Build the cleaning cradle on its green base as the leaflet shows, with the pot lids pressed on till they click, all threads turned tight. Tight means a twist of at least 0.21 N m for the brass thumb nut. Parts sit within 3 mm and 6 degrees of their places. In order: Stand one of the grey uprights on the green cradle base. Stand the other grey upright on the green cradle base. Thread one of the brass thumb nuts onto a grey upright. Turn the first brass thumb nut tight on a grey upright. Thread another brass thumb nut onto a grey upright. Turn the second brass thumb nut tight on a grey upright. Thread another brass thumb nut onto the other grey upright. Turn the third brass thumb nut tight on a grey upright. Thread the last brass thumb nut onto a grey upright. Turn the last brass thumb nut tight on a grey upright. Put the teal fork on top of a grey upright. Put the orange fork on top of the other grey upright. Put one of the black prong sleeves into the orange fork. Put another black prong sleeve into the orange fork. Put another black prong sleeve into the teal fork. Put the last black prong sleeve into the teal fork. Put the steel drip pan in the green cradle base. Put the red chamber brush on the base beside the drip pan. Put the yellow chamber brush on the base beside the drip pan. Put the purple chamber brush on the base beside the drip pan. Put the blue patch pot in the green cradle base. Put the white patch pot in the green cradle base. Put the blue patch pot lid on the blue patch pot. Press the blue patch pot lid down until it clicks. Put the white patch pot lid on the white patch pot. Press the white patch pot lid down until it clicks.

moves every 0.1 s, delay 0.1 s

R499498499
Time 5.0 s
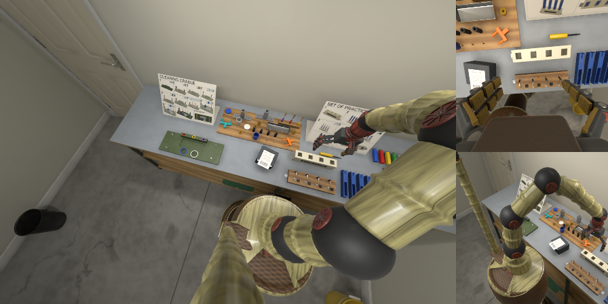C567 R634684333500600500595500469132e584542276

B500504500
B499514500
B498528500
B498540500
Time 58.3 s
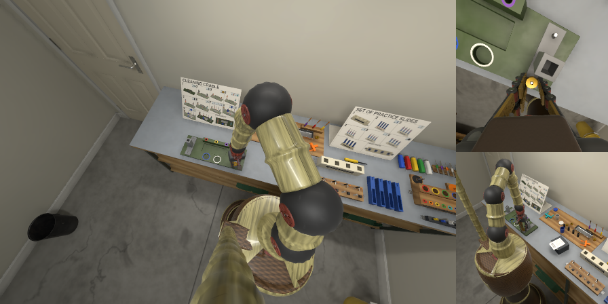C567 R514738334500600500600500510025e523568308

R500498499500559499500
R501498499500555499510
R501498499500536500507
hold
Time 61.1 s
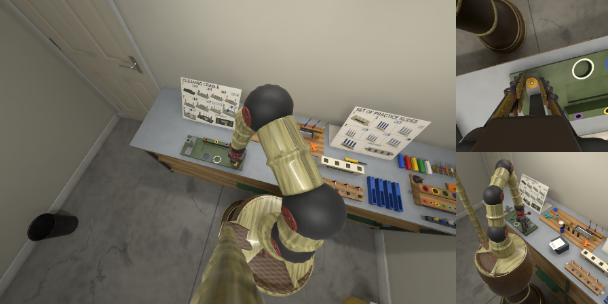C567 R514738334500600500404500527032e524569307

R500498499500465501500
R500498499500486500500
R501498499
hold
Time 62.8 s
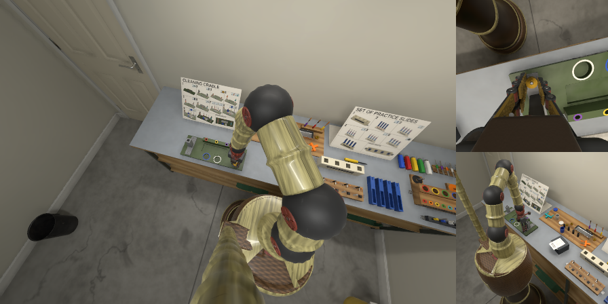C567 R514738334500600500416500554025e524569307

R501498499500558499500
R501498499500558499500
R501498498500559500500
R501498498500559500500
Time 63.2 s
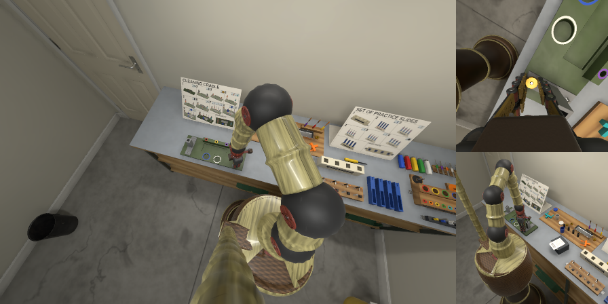C567 R514738334500600500482500598025e524569307

R501498498500558500500
R501498498500558500500
R501498498500559500500
R501498498500559500500
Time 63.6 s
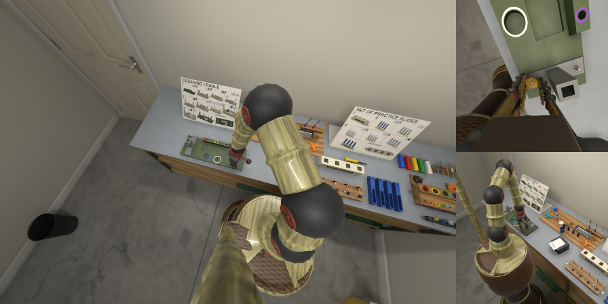C567 R514739334500600500568500573025e524569307

R501498498500559500500
R500498498499559500500
R500498498499558500500
R500498498500558500500
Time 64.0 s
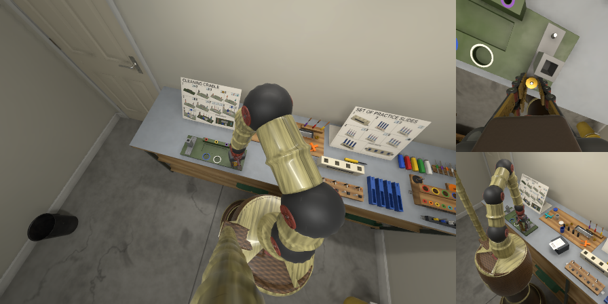C567 R514739334500600500600500509025e524569307

R500498499500559500500
R500498499500555500510
R500498499500535500507
R500498499500514500500
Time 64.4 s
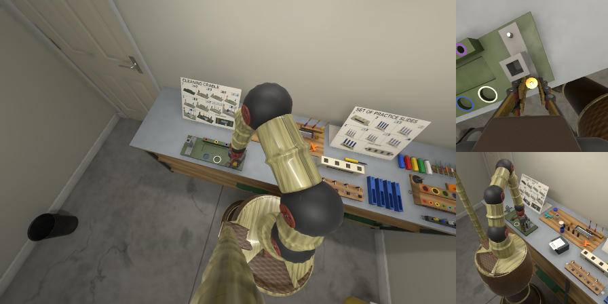C567 R514739334500600500570500429025e524569308

hold
hold
hold
R501498499500496500500
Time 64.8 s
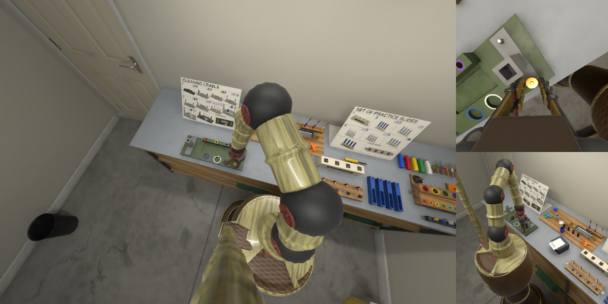C567 R514739334500600500566500425032e524569308

R501498499500477500500
R501498499500456500500
R501499498500444500500
R501499499500441500500
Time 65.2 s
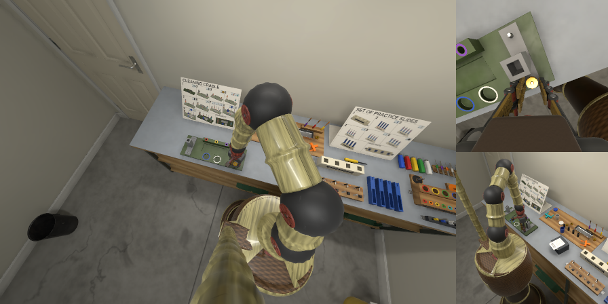C567 R514738334500600500586500449032e524569308

R500499499500441501500
R500498500500441501500
R501498499501441500500
R501498499501441500500
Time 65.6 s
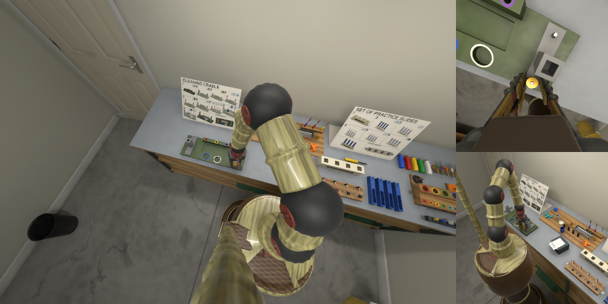C567 R514739334500600499596500529032e524569308

R501498498500441500500
R500498499500441501500
R500499499500441501500
R500499499500441500500
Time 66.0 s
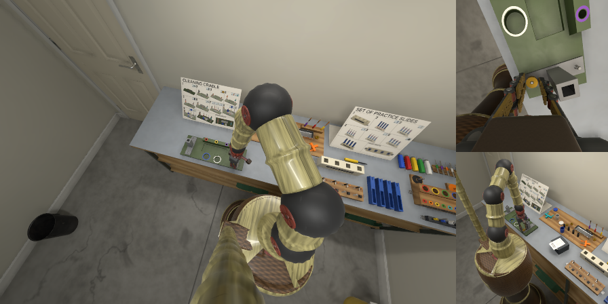C567 R514738334499600500533500594032e524569308

R501498499500441500500
R501498499500445500468
R501499498501464500500
hold
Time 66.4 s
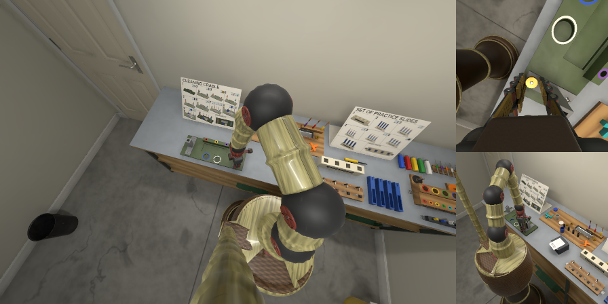C567 R514738334500600499464501593032e524569307

R500498498500498501500
hold
hold
hold
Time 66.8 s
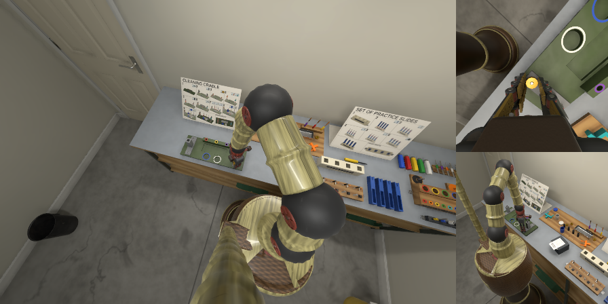C567 R514738334499600500452500588027e524569307

hold
hold
hold
hold
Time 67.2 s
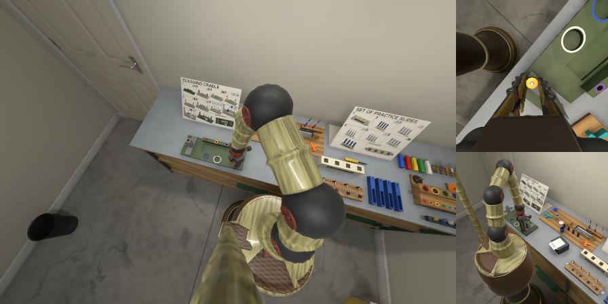C567 R514739334499600500452500588025e524569307

hold
R501498499500524500500
R500498499500549499500
R500498499500562499500
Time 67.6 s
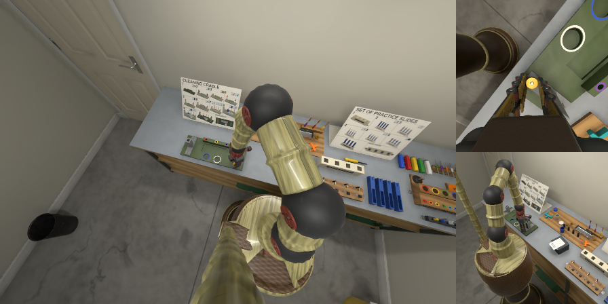C567 R514739334499600500462500592025e524569308

R501498499500562500500
R501498499500563500500
R502497499500564500500
R501497498500564500500
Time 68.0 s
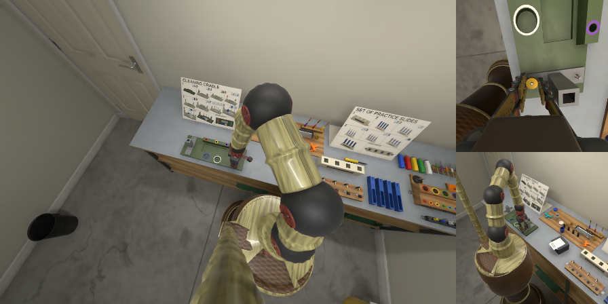C567 R514739334500600500546500589026e524569308

R501497498500564500500
R500497499500564500500
R500498500500564500500
R500497498499563500500
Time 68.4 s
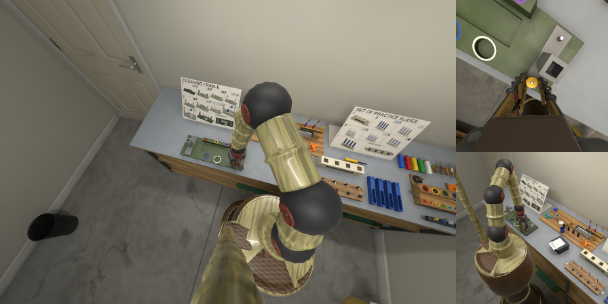C567 R514739334500600500598500520026e524568309

R500497499500559499500
R501497501500539500500
R501498500500517500500
hold
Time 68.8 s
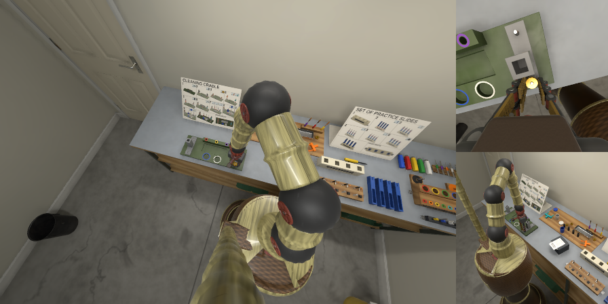C567 R514739334500600499585500448026e523568309

R500497499
R500497499501500500509
hold
hold
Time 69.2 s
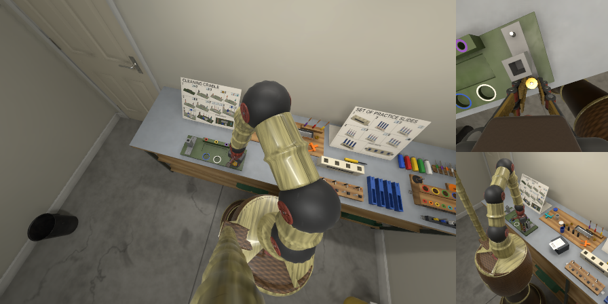C567 R514739334500600500584500445025e523568309

hold
hold
R501499498
R501496498
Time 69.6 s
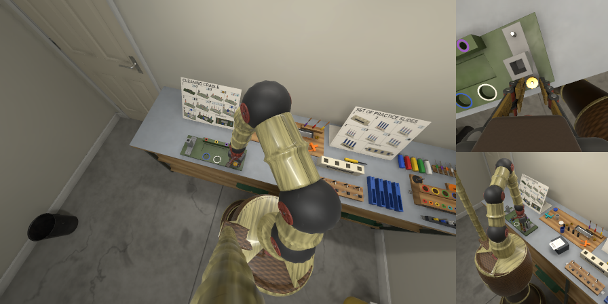C567 R514738334500600500584500445034e523568309

R501481499
R501463500
R505447502
R510442505
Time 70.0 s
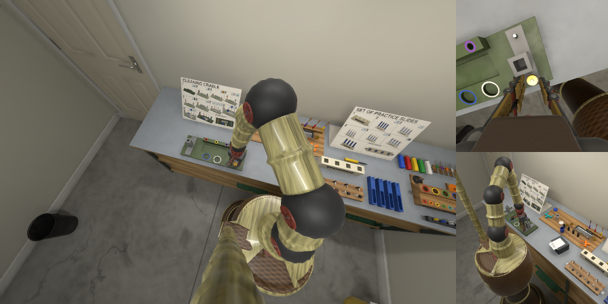C567 R514729334500600501584500445034e527558301

R518448513499499500500
R526461521499498500509
R536477530499498500500
R544489536499497499500
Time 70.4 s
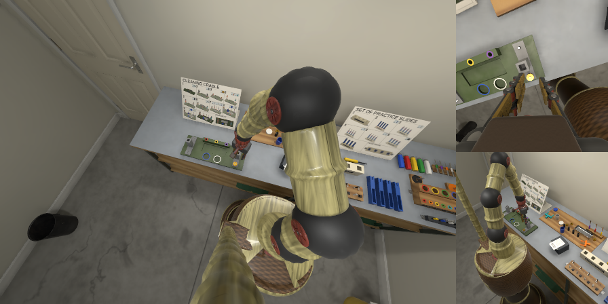C567 R520711340499600500585501447034e534549296

R549497539500497499500
R550500539500496499500
R550501538501496499500
R550501538501496499500
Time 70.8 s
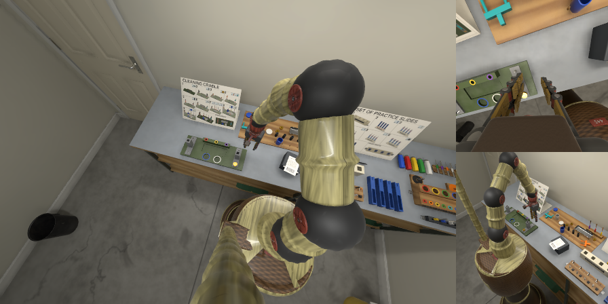C567 R539709355499600499587500450043e544550301

R551501539501497499500
R551501540501497499500
R551502540501496499500
R551502540501496499500
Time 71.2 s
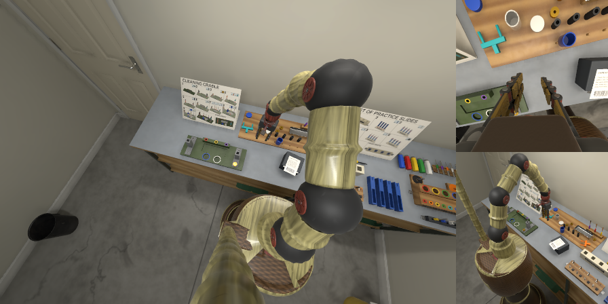C567 R559710371499600499589500454043e555556309

R551501540501496499500
R550501540501497499500
R550504539501497499500
R549508538501496500500
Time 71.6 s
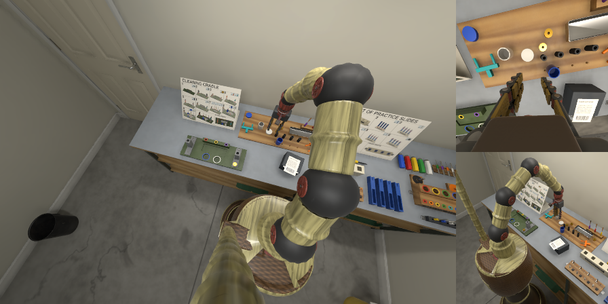C567 R579711387500600500591500459043e566565317

R547515536501496500500
R542522534501497499500
R531530524
R519533514501499499500
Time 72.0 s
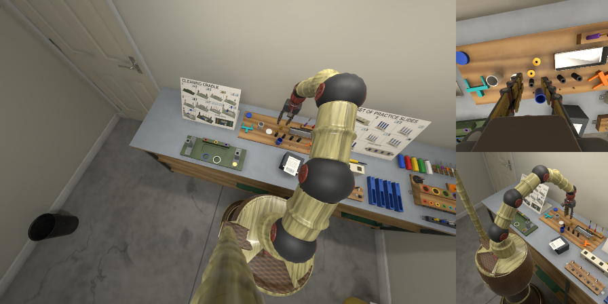C567 R599719404500600499593500464043e577583328

R508528505
R502519500
R499509498
hold
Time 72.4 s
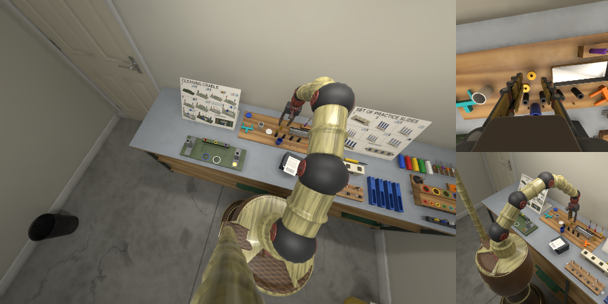C567 R603729406500600499594500465043e579590330

hold
hold
hold
hold
R500510498
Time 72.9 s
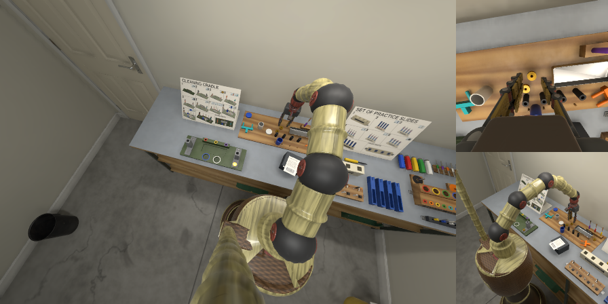C567 R602730407500600500594500465043e579591331

R500521498500500500474
R500529497
R501524500
R500515498
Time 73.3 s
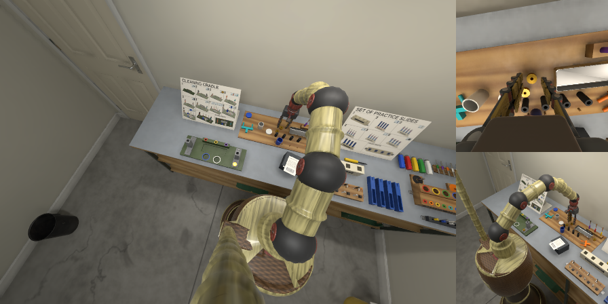C567 R602738407500600500594500465043e580596333

R500505498
hold
hold
hold
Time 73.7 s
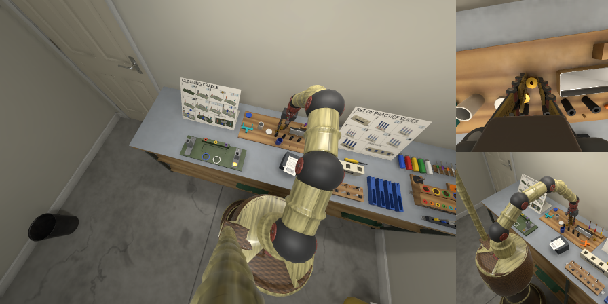C567 R602742406500600500594500465026e580599333

R501498499
R500495499
R497481496500499500500
R491466493500497500500
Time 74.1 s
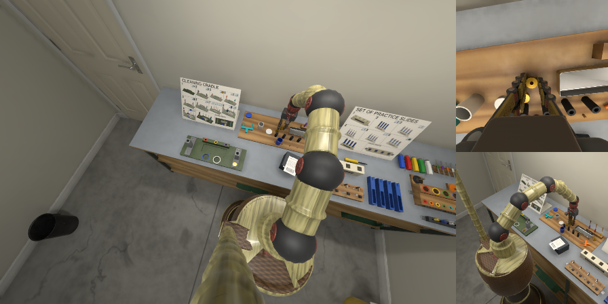C567 R602742406500600500594500465025e580599333

R476459485500494500500
R461463475500491501500
R449473469500489500500
R444482467499487500500
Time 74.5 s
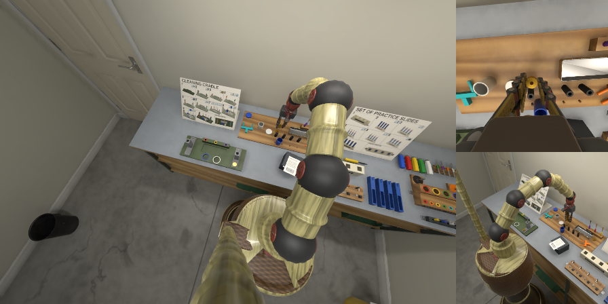C567 R593728401500600501596500472025e573584328

R441490465499486500500
R442492465499486501500
R442494464499486501500
R442493464499486501500
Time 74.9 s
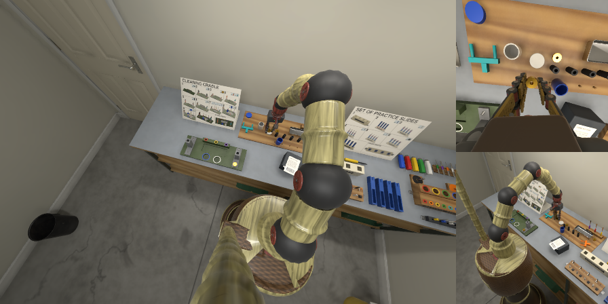C567 R570723388501600501600499491025e561572322

R441494463499486501500
R441493464500486501500
R441495464499486501500
R442496465499486501500
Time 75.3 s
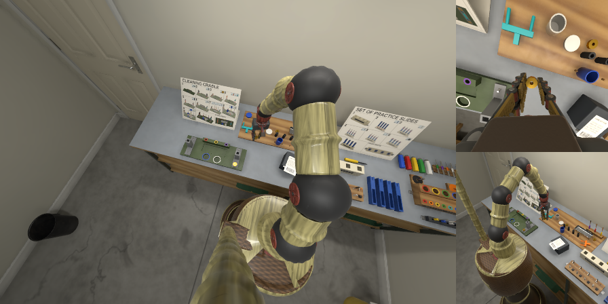C567 R543721372501600501599499513025e544563313

R448505469499488501500
R457513474500490501500
R473521483500494501500
R487523491500497501500
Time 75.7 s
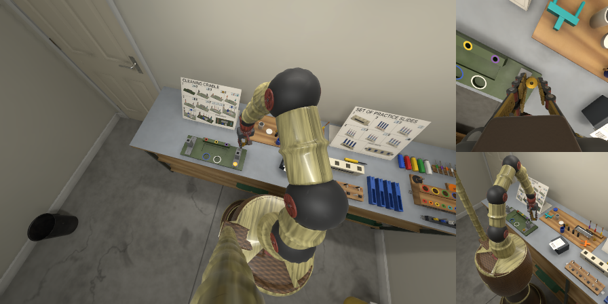C567 R525723362501600500596499527025e535563311

R497519497
R500514498
hold
R500501498
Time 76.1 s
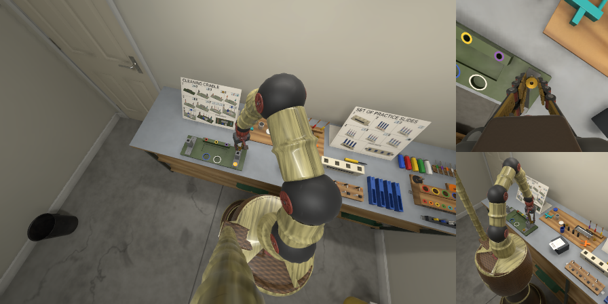C567 R521732360500600500595500530025e532568314

hold
hold
hold
hold
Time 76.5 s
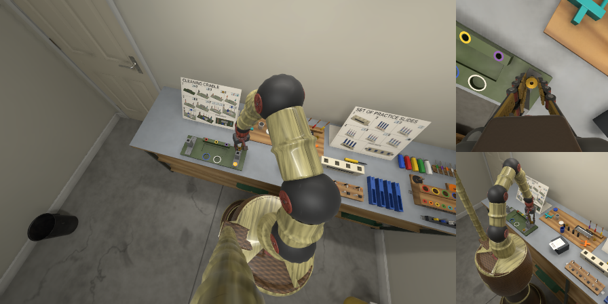C567 R521732360500600500595500530025e532569315

hold
R501498500
hold
hold
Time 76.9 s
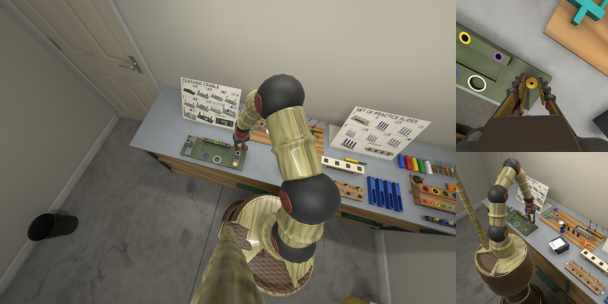C567 R521732360500600500595500530025e532569315

hold
R501503498
R501507498
R501511498
R501509499
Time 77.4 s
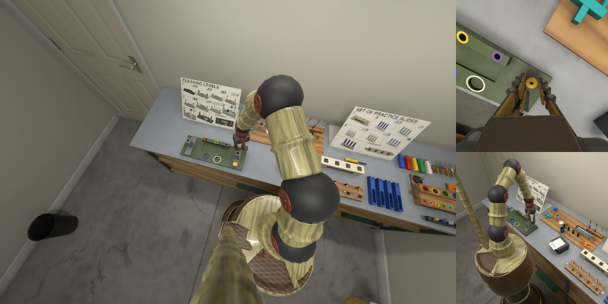C567 R521734360500600500595500530025e532571316

R501506498
hold
hold
R501499499501523500500
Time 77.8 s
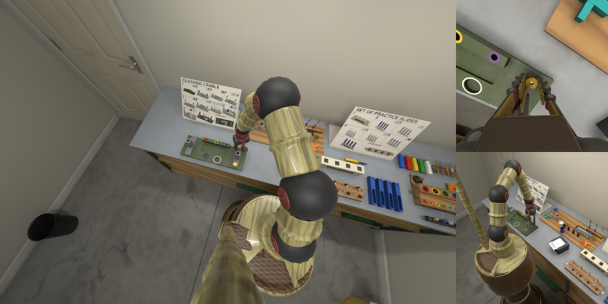C567 R521737360500600500595500530025e531573317

R501498498501547500500
R501498498501560500500
R501498498500560500500
R501498498500560500500
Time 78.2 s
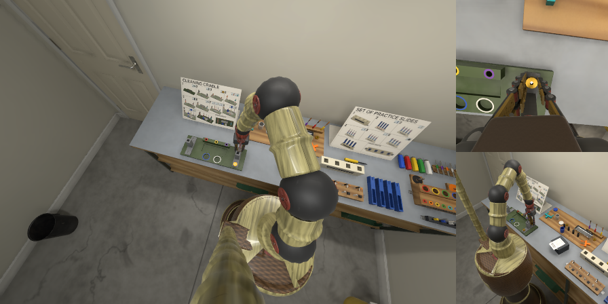C567 R521737360500600500595500468025e531573317

R501498498501560500500
R501498498500560500500
R501498499500560500500
R500498499500561500500
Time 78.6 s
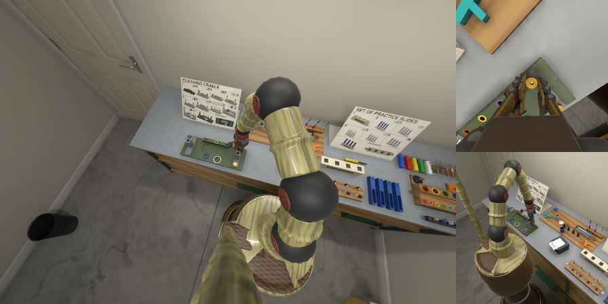C567 R521737359500600500539500408025e532573317

R500498499500561500500
R500498499500560500500
R500498499500560500500
R500498499500560500500
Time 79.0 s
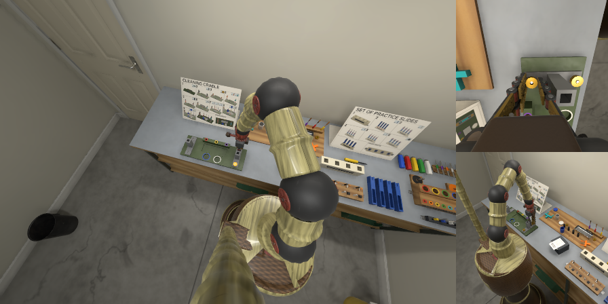C567 R521737360500600500466500406025e531573317

R501499499500557500510
R501498499500537500507
R501498499500515500500
hold
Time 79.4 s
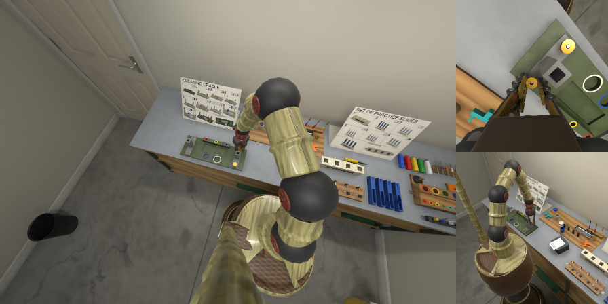C567 R521737360500600500412500453025e531573317

hold
hold
R500499498500496500500
R500499499500476500500
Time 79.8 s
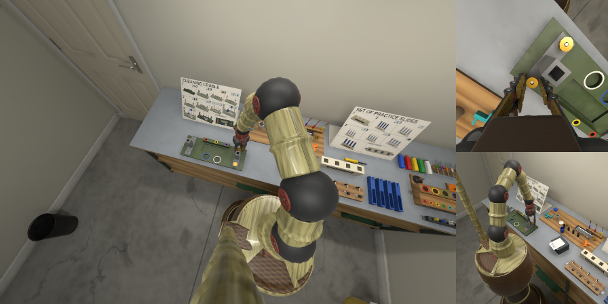C567 R521737360500600500411500455032e531573316

R501499499500455500500
R501498499500443500500
R501498499500440500500
R501498499500439500500
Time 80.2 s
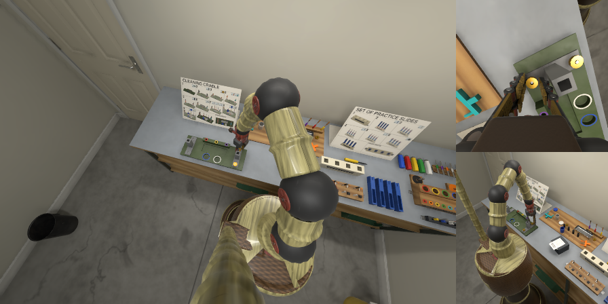C567 R521737360500600500454500411032e531573316

R501498499500440500500
R501498498500440500500
R501498499500440500500
R501498499500439500500
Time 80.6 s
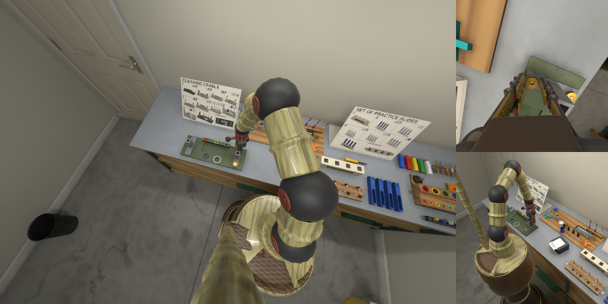C567 R521737360501600500537500407032e531573316

R501498499500440500500
R500498499500440500500
R500498499500440500500
R501499499500439500500
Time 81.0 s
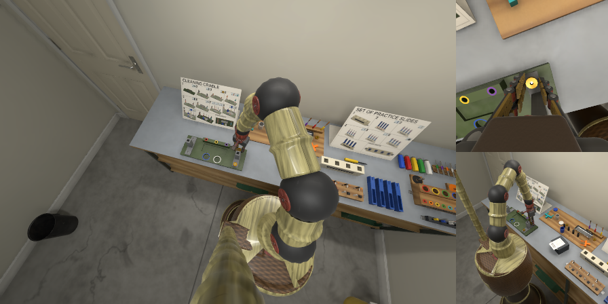C567 R521737360501600501590500457032e531573316

R501499498500443500485
R501499498500463500500
hold
hold
